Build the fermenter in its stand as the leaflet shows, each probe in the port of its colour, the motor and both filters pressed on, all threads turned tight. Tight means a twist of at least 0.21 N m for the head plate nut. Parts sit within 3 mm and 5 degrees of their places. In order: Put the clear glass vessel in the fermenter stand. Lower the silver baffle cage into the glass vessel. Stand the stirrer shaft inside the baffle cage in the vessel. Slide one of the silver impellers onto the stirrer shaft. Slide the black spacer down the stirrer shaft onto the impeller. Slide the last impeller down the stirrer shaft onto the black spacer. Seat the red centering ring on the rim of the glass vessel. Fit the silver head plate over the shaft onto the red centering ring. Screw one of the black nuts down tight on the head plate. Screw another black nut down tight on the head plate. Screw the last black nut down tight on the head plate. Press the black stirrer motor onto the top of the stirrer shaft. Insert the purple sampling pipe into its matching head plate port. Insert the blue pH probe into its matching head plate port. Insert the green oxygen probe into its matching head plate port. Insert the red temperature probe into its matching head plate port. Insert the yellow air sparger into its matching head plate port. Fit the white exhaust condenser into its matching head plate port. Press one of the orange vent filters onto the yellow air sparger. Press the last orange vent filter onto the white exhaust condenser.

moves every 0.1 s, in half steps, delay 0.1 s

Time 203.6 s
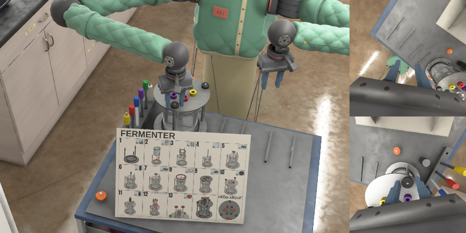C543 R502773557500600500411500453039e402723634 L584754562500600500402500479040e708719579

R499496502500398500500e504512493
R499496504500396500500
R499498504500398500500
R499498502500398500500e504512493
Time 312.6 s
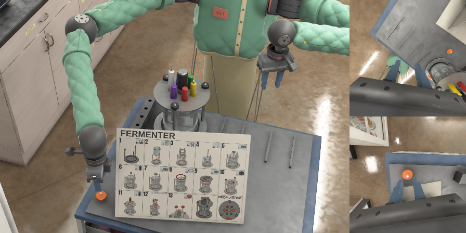C543 R440805492501600500504500600026e417731617 L584754562500600500402500479040e708719579

R499504504
hold
hold
hold
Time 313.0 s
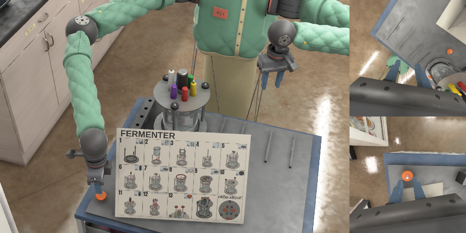C543 R440807492501600500504500600026e417732617 L584754562500600500402500479040e708719579

R501514502
R500534500
R501538502
R501532502
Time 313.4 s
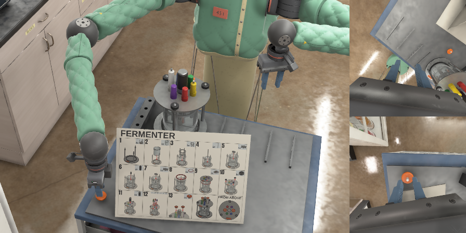C543 R440812492501600500504500600026e418734616 L584754562500600500402500479040e708719579

R501516502
R499502504
R499498504498498501474
hold
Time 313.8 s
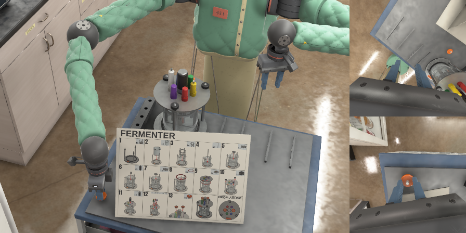C543 R440815492501600500504500600026e418736616 L584754562500600500402500479040e708719579

R499498502500500500500
hold
hold
hold
hold
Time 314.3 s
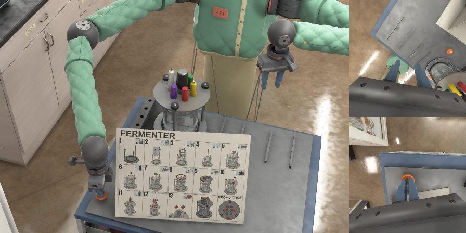C543 R440815492500600500504500600007e418736616 L584754562500600500402500479040e708719579

hold
R501478502
R501454502
R499422504
R500404506
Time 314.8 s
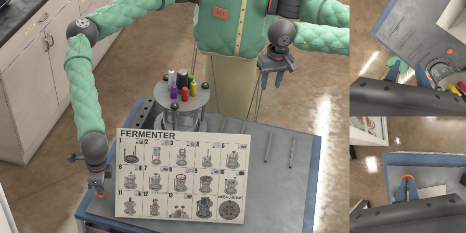C543 R440809492500600500504500600007e417734616 L584754562500600500402500479040e708719579

R502390506
R504390509e517458487
R513390517e513450495
R519394526e509458496
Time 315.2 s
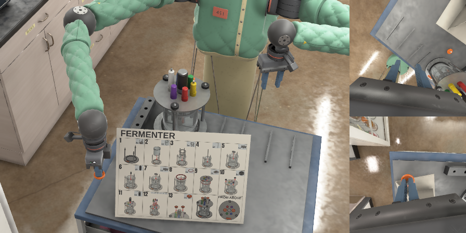C543 R441786493500600500504500600007e416723618 L584754562500600500402500479040e708719579

R525394531e508464498
R527396532e509458502
R527394534e510458499
R528398538
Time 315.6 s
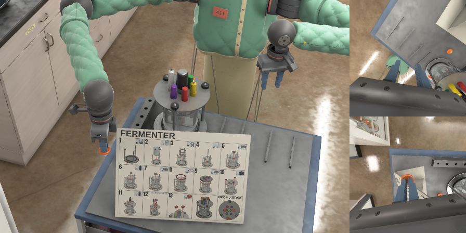C543 R447763499500600499504501600007e414711623 L584754562500600500402500479040e708719579

R536406544
R545422554
R559446567
R568470579
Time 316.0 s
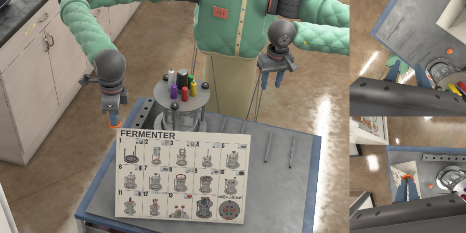C543 R458744511500600499504501600007e411701630 L584754562500600500402500479040e708719579

R572486585
R572490585
R574490586e493492512
R576490586e498488509
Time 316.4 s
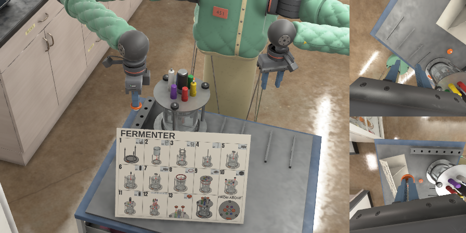C543 R475741529500600499504501600007e406698636 L584754562500600500402500479040e708719579

R574490586
R576488586
R573488584
R574490586
